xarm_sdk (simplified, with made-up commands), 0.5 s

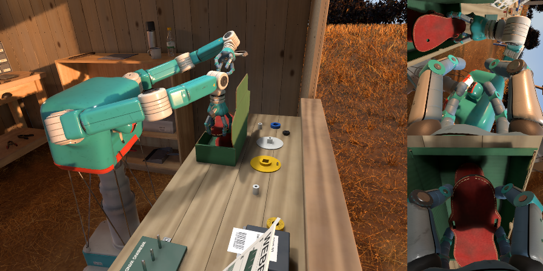R 534 30 928, 0 0 -100, -60 80 0, 86, tips 0 -45 124, 41 0 123, 0 55 126, -58 0 125. L 535 251 1132, -12 -85 -51, 65 -45 61, 40, tips 0 27 123, 27 0 123, 0 -27 123, -26 0 123. Base. Camera 660 -960 1401, -17 88 -45, 98 17 -5
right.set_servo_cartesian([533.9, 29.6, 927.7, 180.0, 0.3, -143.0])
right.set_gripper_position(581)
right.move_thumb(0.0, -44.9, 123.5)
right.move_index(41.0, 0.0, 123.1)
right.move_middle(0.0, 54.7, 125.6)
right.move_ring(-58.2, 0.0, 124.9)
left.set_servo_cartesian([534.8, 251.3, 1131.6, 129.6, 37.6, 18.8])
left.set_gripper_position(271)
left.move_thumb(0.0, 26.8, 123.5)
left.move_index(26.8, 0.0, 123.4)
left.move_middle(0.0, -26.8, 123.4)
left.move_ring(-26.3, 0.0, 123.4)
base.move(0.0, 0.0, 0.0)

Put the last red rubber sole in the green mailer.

right.set_servo_cartesian([540.0, 30.1, 863.2, 179.9, 0.5, -143.0])
right.set_gripper_position(478)
right.move_thumb(0.0, -25.8, 120.5)
right.move_index(12.0, -8.0, 115.1)
right.move_middle(1.0, 34.8, 125.7)
right.move_ring(-28.2, -10.0, 123.9)
left.set_servo_cartesian([534.7, 251.3, 1131.7, 129.6, 37.6, 18.8])
left.set_gripper_position(272)
left.move_thumb(0.0, 26.3, 123.6)
left.move_index(26.7, 0.0, 123.5)
left.move_middle(0.0, -26.7, 123.5)
left.move_ring(-26.7, 0.0, 123.5)
base.move(-0.2, 0.0, 0.0)
